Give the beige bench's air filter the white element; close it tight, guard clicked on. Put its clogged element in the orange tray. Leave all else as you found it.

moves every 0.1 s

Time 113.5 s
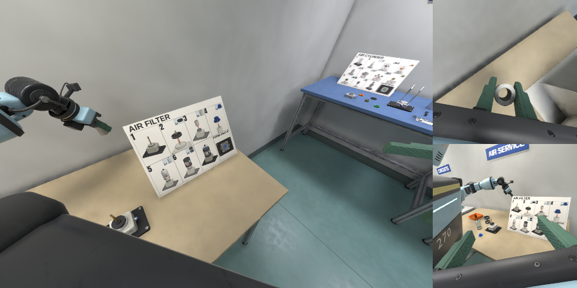C542 R571549281406507533532491594110e621603213 L391590365511586549598500478029e358547266 E515542

L497540496
L499526498500499500500
L499511499
hold
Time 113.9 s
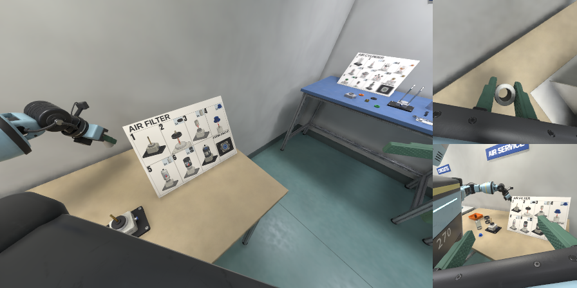C542 R571548281406507533532491594110e621603213 L390603364510586549598500480029e357548265 E515542

hold
hold
hold
B499500505
B499499514
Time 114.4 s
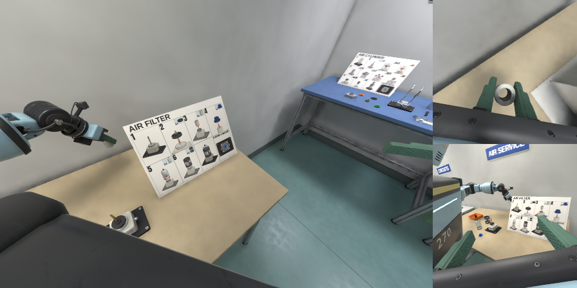C542 R571549281406507533532491594110e621603213 L390602364510586549598500480029e357548265 E515542

L500500500 B498498525
B496497534
B495497543
B495496552
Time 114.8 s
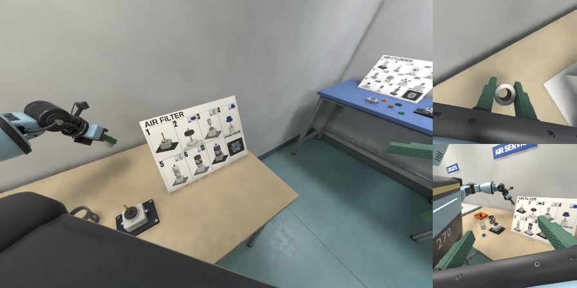C542 R571549281406507533532491594110e621603213 L390602364510586549598500480029e357548265 E515542

B494495559
B493495566
B493495571
B493494575
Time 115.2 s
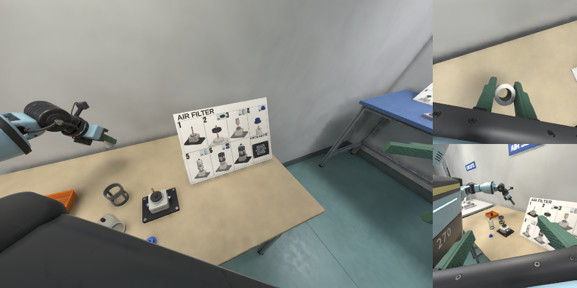C542 R571549281406507533532491594110e621603214 L390602364510586549598500480029e357548265 E515542

B492494577
B492494579
B492494580
B492494579
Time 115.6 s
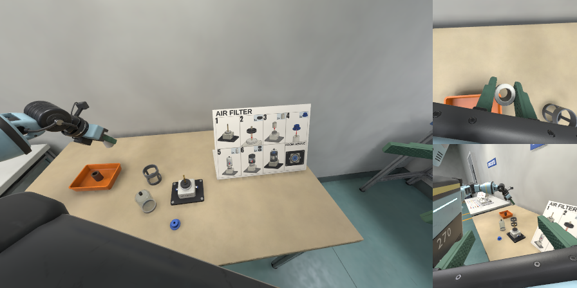C542 R571549281406507533532491594110e621603217 L390602364510586549598500480029e356548260 E515542

B492494576
B493494572
B493494568
B494495561
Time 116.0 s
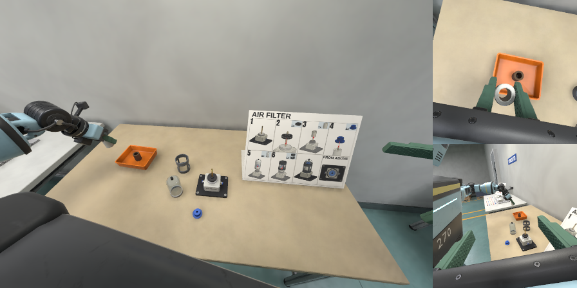C542 R571548281406507533532491594110e621603216 L390602364511586549598500480029e356548261 E515542

B495496554
B495497547
B496497538
B497498528
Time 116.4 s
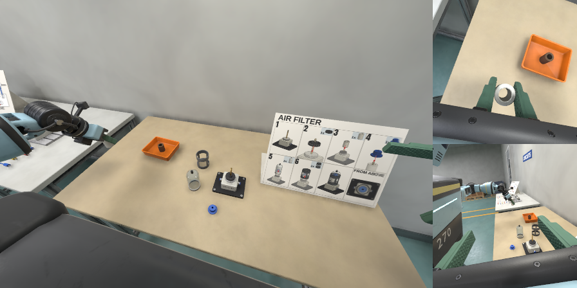C542 R571549281406507533532491594110e621603213 L390603364511586549598500480029e357548265 E515542

B498499518
B499500509
hold
hold
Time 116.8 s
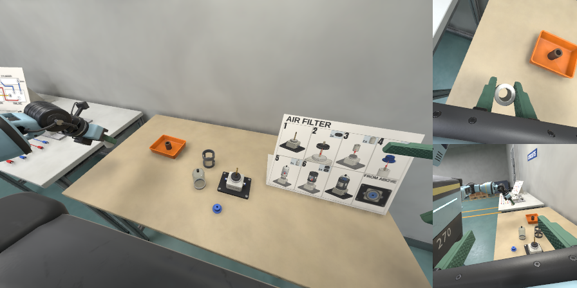C542 R571549281406507533532491594110e621603213 L390603364511586549598500480029e357548265 E515542

hold
hold
hold
L513497497500501500500
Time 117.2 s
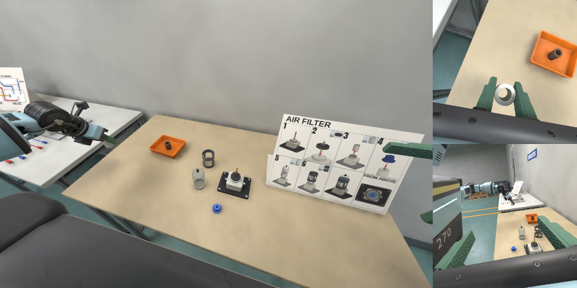C542 R571549281406507533532491594110e621603213 L390602364510586549598500480029e357548265 E515542

L528494495500503500500
L544494492500505500500
L555495490500507500500
L560497488500507500500
